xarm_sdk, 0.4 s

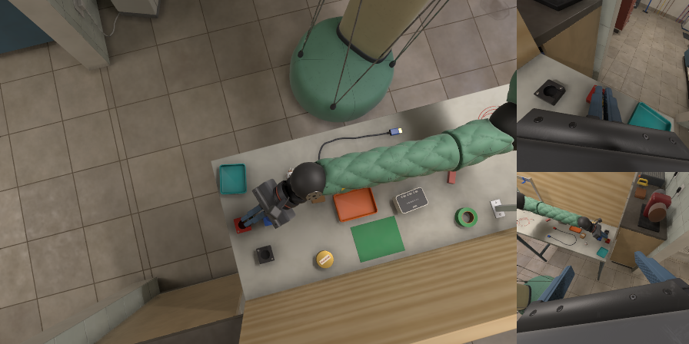R 711 -241 497, 28 74 -61, 95 -13 27, 110. L 899 157 69, 79 -25 -57, -30 -95 0, 5. Camera 875 174 974, -10 -9 -99, -65 76 0
right.set_servo_cartesian([711.4, -240.5, 496.8, 156.3, -48.0, 100.1])
right.set_gripper_position(850)
left.set_servo_cartesian([899.4, 157.4, 68.8, -179.7, -55.5, -18.0])
left.set_gripper_position(37)

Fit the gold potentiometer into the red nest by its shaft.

right.set_servo_cartesian([711.1, -240.6, 497.1, 156.2, -48.0, 100.1])
left.set_servo_cartesian([902.8, 156.0, 66.2, -180.6, -55.7, -18.3])
left.set_gripper_position(0)
